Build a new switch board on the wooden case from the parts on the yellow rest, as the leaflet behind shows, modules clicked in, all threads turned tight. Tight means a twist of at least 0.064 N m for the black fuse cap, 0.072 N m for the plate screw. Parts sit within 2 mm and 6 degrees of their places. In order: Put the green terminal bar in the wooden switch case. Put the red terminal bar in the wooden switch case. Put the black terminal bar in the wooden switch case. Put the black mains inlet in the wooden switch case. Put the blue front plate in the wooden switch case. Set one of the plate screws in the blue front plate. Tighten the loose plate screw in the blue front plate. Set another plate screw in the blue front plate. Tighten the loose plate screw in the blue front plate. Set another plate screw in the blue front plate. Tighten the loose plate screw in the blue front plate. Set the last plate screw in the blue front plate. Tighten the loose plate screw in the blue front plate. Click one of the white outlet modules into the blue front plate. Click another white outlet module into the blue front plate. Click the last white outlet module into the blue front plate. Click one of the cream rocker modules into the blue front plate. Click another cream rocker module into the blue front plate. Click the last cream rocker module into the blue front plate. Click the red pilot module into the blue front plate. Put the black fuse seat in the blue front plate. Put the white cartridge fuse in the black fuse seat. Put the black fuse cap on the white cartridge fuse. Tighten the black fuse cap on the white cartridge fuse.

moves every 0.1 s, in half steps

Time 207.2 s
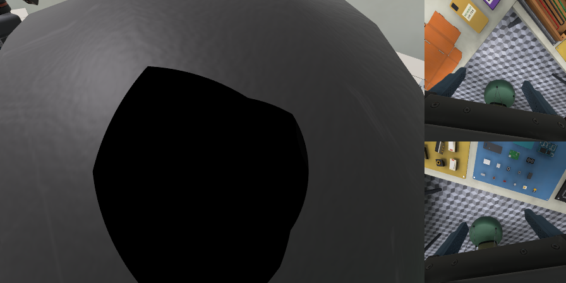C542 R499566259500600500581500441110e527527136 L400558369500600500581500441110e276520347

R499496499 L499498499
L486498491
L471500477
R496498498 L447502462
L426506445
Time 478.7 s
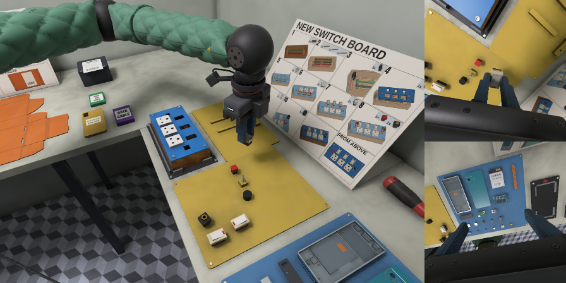C542 R563566259500600500542500409110e528527139 L514599363501600500564499577021e417547441

L402494580499430502500
L402498582499430502500e384494540
L402498582500430500500
L402498581500430500500
L403500579499432502500
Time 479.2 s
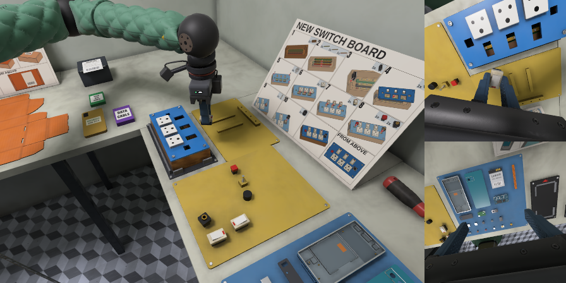C542 R563566259500600500542500409110e528528138 L489599384500600500506500600021e385546451

L402500581499432502500
L411502573500436500500
L420508566500444500500
L442518546502460501500
L468530525502478501500e468500500
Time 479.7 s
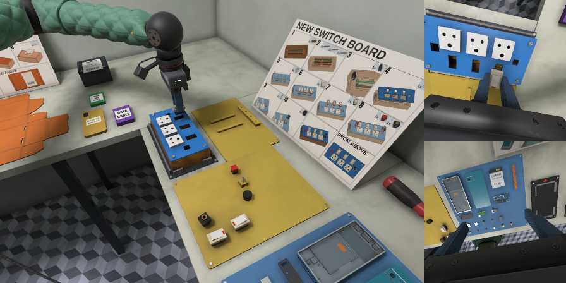C542 R563566259500600500542500409110e528528138 L469602401500600500460500592021e355544453

L489528507500492500500
L497514501
hold
hold
hold
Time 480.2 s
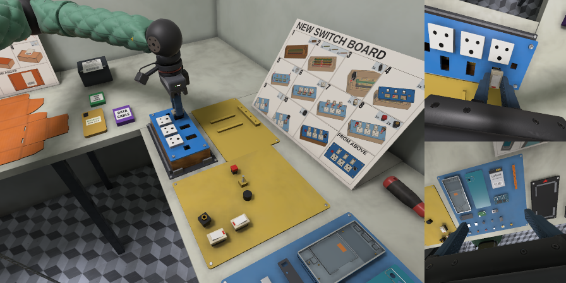C542 R563566259500600500542500409110e528528139 L469605401500600500458500591021e353544453

hold
hold
L499498496
hold
hold
L499496497
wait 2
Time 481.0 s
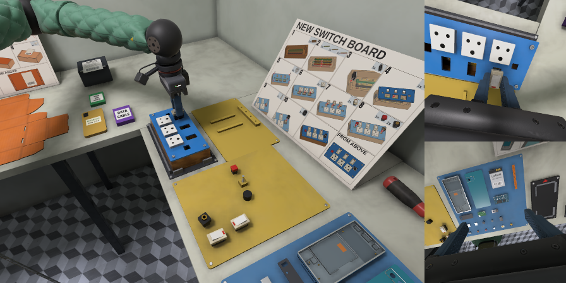C542 R563566259500600500542500409110e528528139 L469605401500600500458500591021e354544453

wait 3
L500498500
L499502502
L499504502
L498506499
L499508497
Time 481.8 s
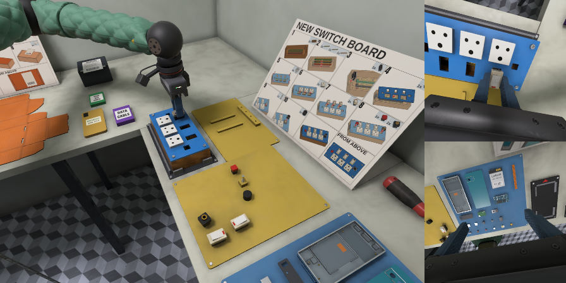C542 R563566259500600500542500409110e528528139 L469607401500600500458500591021e354544453

L499510497
L498510499
L498510499
L498512499
L498512499
